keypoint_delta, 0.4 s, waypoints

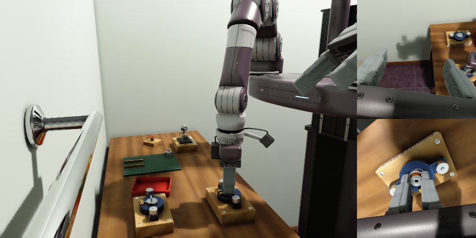R 121 338 619, 0 100 0, -14 0 -99, 19. L 222 51 418, -75 63 -19, -6 22 97, 94. Base. Camera 401, -1 25 97, 100 2 0

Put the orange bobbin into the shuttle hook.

R501501500501500515497500485 L500500500500500499500500499 B500500500
